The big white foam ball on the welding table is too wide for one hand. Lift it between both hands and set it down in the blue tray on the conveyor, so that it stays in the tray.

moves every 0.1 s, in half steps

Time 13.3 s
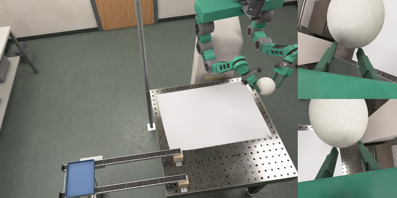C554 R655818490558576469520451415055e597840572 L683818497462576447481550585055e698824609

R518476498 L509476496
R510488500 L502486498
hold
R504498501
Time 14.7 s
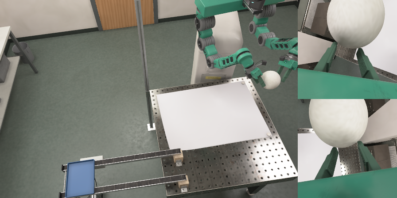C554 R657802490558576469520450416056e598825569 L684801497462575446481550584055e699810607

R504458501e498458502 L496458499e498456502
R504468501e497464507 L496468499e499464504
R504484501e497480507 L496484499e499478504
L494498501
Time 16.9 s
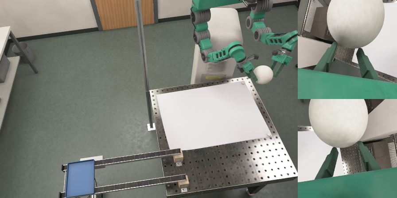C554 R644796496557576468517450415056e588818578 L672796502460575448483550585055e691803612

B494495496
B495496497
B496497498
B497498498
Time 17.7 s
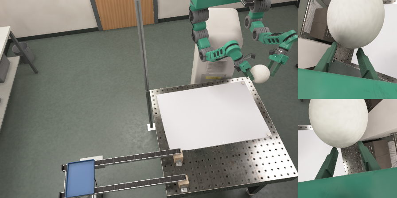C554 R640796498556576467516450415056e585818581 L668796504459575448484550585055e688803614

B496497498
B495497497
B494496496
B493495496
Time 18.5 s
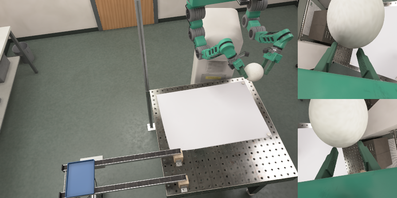C554 R631796503555576465514451414056e578818586 L659796508458575449487550585055e682803617

B492495495
B492495495
B493495496
B494495496
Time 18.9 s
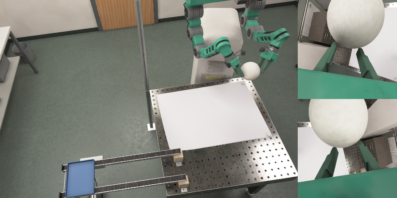C554 R626796506555576465513450414056e575818590 L654796510457575450488550586055e679803619

B495496497
B496497498
B497498499
hold
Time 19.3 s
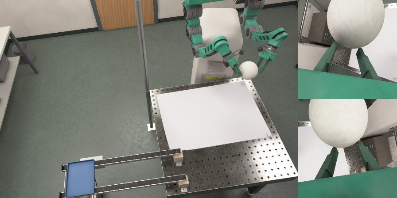C554 R624796507555576464513450414056e573818592 L652796512457575450488550586055e677803620

B500500499
B499499499
B497498498
B496497497
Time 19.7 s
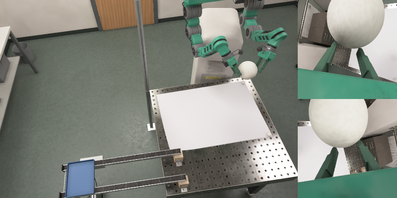C554 R622796508555576464512450414056e572818593 L651796512457575450489550586055e676803621

B495497497
B494496497
B493495496
B492494495
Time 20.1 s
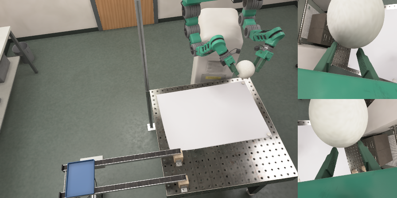C554 R618796510554576463511450414056e569818595 L647796514456575451490550586055e674803622

B492494495
B492494495
B492494495
B492495495
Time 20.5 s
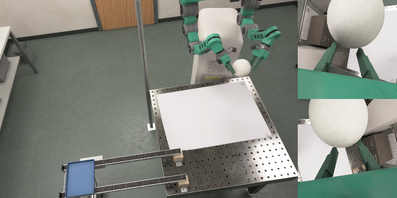C554 R613796514554576463510450414056e565818599 L641796517455575451491550586055e670803625

B492495495
B493495496
B494495496
B495496497
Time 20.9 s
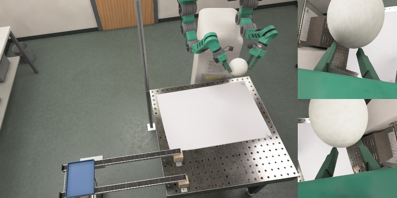C554 R609796516553576462509450414056e562818603 L637796519455575452492550586055e667803627

B496498498
B498499499
hold
B499499499
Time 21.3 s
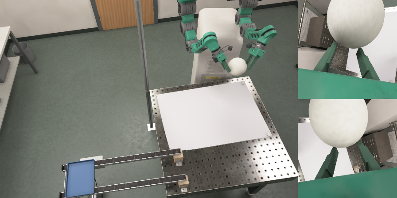C554 R608796517553576462508450414056e561818604 L636796520455575452492550586055e667803627

hold
B497498498
B496497497
B495496497
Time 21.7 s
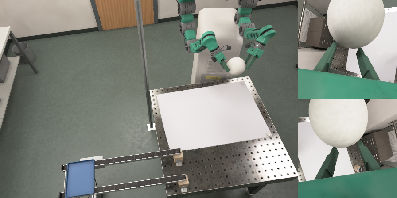C554 R606796518553576461508451413056e560818605 L634796521454575453493550586055e665803628

B494495497
B493495496
B492495495
B492494495
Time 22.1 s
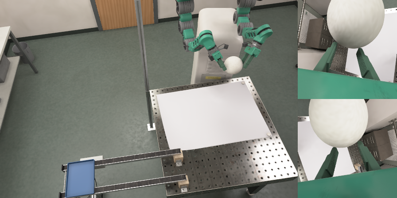C554 R601796521552576461507450413056e557818609 L630796524454575453494550586055e663803630

B492494495
B492494495
B492495495
B492495495
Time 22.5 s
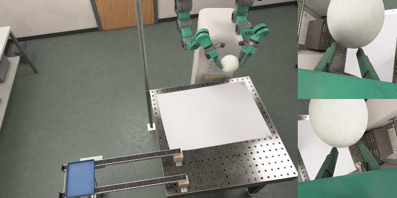C554 R597796524552576460506450413056e553818613 L625796526453575454495550586055e659803633

B493495496
B494496497
B495497497
B497497497
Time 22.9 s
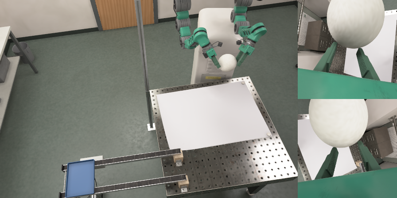C554 R593796527551576459504450413056e550818616 L622796529453575454496550586055e657803635

B498498498
hold
hold
B498499499
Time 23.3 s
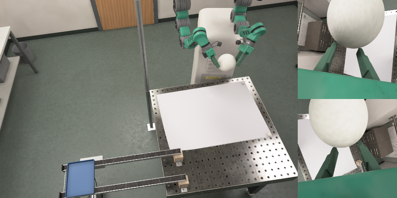C554 R592796528551576459504450413056e550818617 L621796529452575454496550586055e656803635

B497497498
L494502501 B496496498
B495496497
B493496496
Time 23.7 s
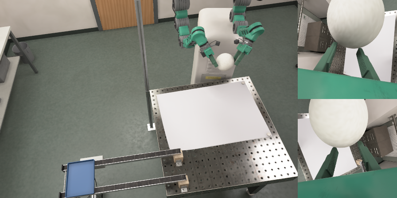C554 R589796530551576459503450413056e548818619 L618796531452575455497550586055e654803636

B493495496
B492495495
B492494495
B492494495
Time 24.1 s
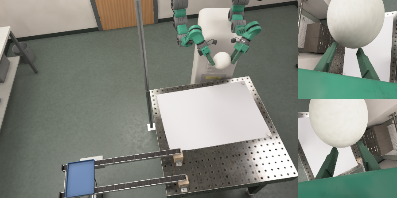C554 R585796533550576458502450413056e545818623 L613796534451575456499550587055e652803639

B492494495
B492495495
B493495496
B493495496
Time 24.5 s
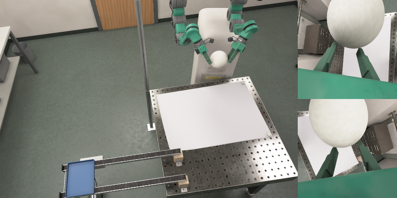C554 R580796537550576457501450413056e541818627 L609796537451575456500550587055e648803641

B494496496
B495497497
B497497498
B498498499
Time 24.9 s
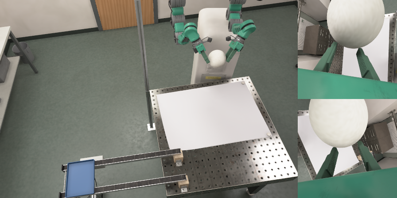C554 R578796539549576457500450413056e539818630 L606796539450575457500550587055e646803643

hold
B499500499
B498499499
B497498498
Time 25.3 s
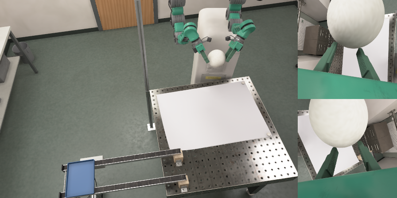C554 R577796539549576457500450413056e539818630 L606796540450575457501550587055e646803643

B496497497
B495496497
B494495496
B493495496
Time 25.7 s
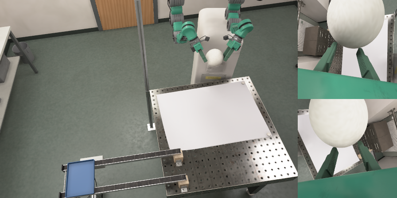C554 R574796542549576456499450413056e537818633 L602796542450575457502550587055e644803645

B492494495
B491494495
B492494495
B492494495
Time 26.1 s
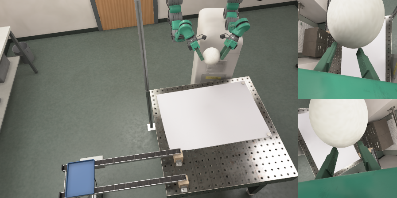C554 R569796546548576456498450413056e533818637 L597796545449575458503550586055e641803648

B492495495
B493495495
B494495496
B494496497
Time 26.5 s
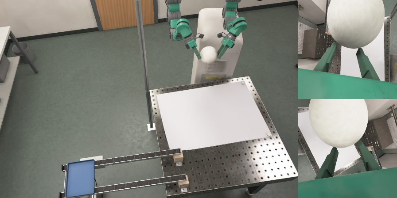C554 R565796549547576455497450413056e530818641 L593796548449575459504550586055e638803650

B495497497
B497498498
B498498499
hold
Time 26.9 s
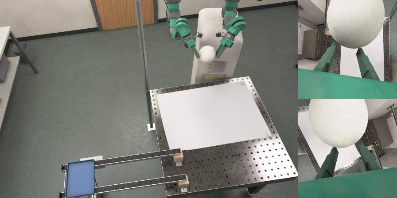C554 R563796551547576455496450413056e529818643 L592796550448575459505550586055e637803652

hold
B498499499
B496498498
B495497497
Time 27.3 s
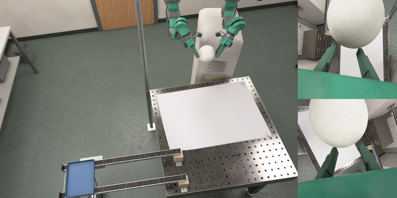C554 R562796552547576455496450413056e528818644 L591796551448575459505550586055e636803652

B495496496
B494495496
B493494496
B492494495
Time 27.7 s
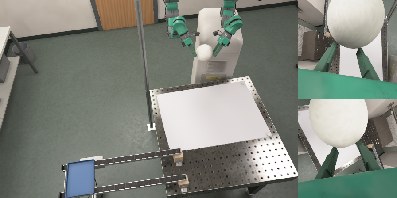C554 R558796555546576454495450413056e526818648 L587796553448575460506550586055e634803654

B492494495
B492495495
B492495495
B492494495
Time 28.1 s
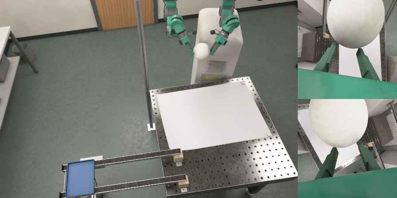C554 R554796559546576453493450413056e523818652 L583796557447575461507550586055e631803657

B492494495
B493496496
B495497497
B496497498
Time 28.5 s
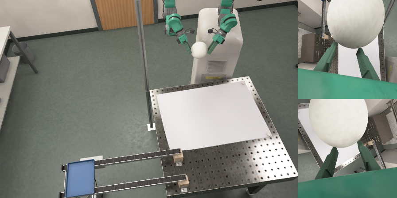C554 R551796562545576453492450413056e520818656 L579796560447575461508550586055e629803660

B497497498
hold
B499500499
B499500499
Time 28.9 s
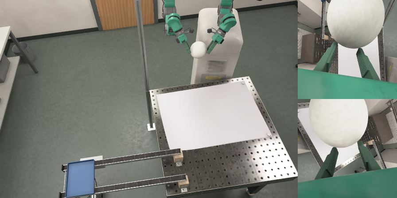C554 R549796563545576452492450414056e520818658 L578796561447575462509550586055e628803661

B498498499
B497497498
B495497497
B494496496
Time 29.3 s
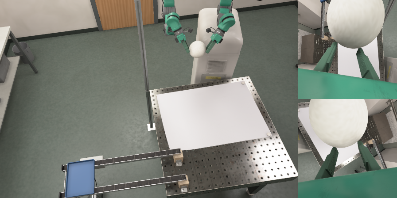C554 R547796565545576452491450414056e519818659 L576796563446575462509550586055e627803662

B493495496
B493494496
B492494495
B492494495
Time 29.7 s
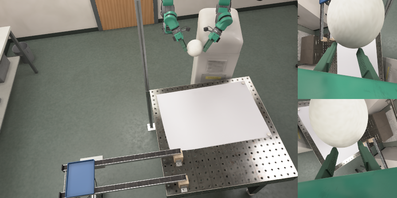C554 R543796569544576452490450414056e516818664 L572796566446575463511550586055e624803664

B492495495
B492495495
B492495495
B493494496
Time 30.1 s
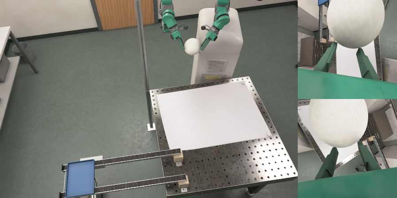C554 R539796574543576451489450414056e513818668 L568796570445575464512550586055e621803668

B494495496
B495496497
B495497497
B496498498
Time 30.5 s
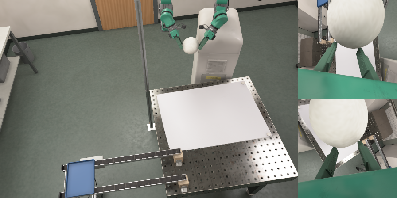C554 R536796576543576450488450414056e511818672 L565796572445575464513550586055e619803670

hold
hold
hold
B499499499
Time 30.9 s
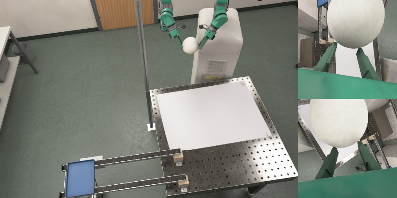C554 R536796577543576450488450414056e511818672 L565796573445575464513550586055e619803670

B497498498
B496497498
B496497498
B496497497
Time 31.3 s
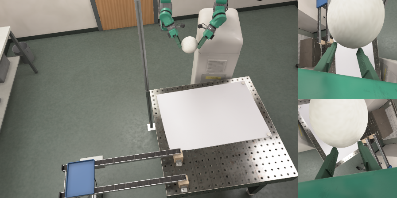C554 R535796579542576450487450414056e510818674 L563796574445575464513550586055e618803671

B495496497
B494495496
B493495496
B492495495
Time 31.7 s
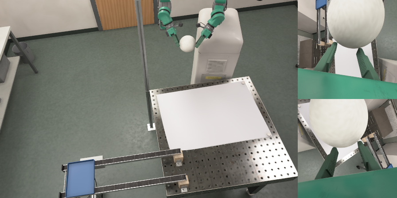C554 R531796582542576450486450414056e508818677 L559796578444575465514550585055e616803674

B492495495
B491494495
B491493494
B490493494
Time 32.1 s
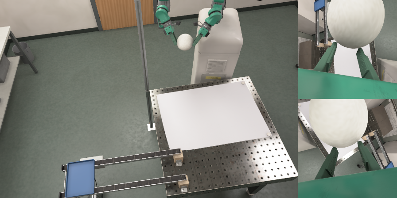C554 R527796586541576449485450414056e505818683 L556796582444575466516550585055e613803677

B489492493
B489492493
B489492493
B488491493
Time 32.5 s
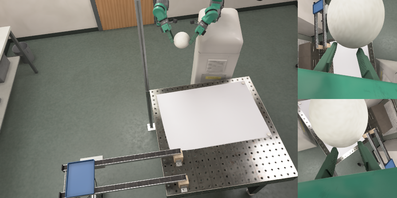C554 R521796593540576448483450415056e502818689 L549796588443575467518550585055e610803681

B487491492
B487491492
B487491492
B487490492
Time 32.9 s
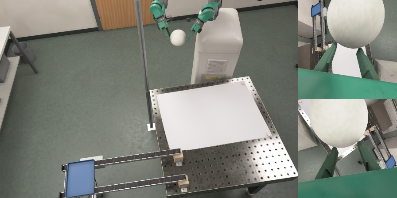C554 R515796601538576447481450415056e498818697 L543796595442575469520550584055e606803687

B486490492
B486490492
B486490491
B486490491
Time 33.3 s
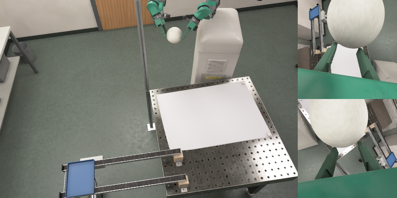C554 R508796609537576446479450416056e494818706 L536796602441575470522550584055e601803693

B486490491
B486490491
B486490491
B486490492
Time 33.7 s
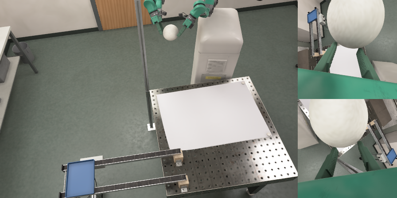C554 R502796618536576445476450416056e490818715 L530796610440575472524550583055e597803698

B486490492
B486490491
B486491491
B486491492
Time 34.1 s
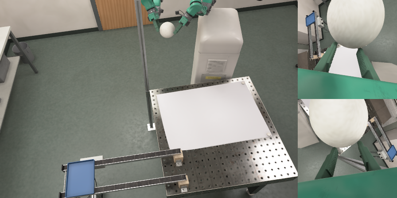C554 R496796626534576444474450417056e487818724 L523796618440575473526550582055e593803705

B487491492
B488491492
B488491493
B488491493
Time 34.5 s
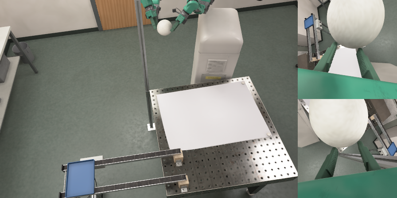C554 R491796634533576443472450418056e484818732 L518796625439575475528550582055e590803710

B488492493
B489492493
B490493494
B490493494
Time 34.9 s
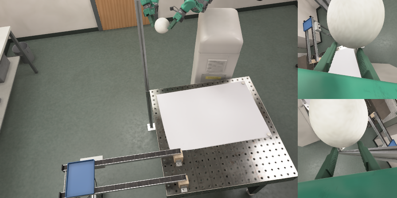C554 R487796641532576443471450418056e482818739 L514796631439575476530550581055e587803715

B491493494
B491494494
B492495495
B493495496
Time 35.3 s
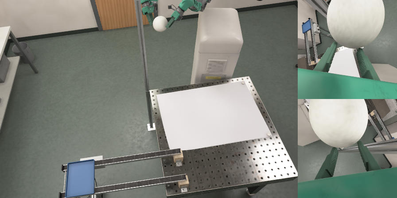C554 R484796646531576442469450419056e480818745 L510796636438575477531550581055e585803719

B494495496
B494495496
B495496497
B496497498
